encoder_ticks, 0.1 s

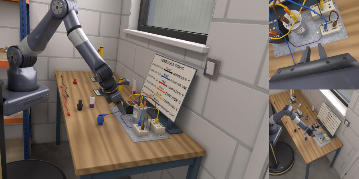R joints 89 49 85 43 29 -78, 141 -561 88, 34 -37 -86, -73 -68 1, 28. Torso joints 500. Base. Camera -786 -927 517, 90 31 -30, 36 -93 12
3065,2607,3013,2539,2382,1166,28,500,0,0,2048

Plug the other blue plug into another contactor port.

3031,2601,2988,2333,2431,1387,32,500,0,0,2048
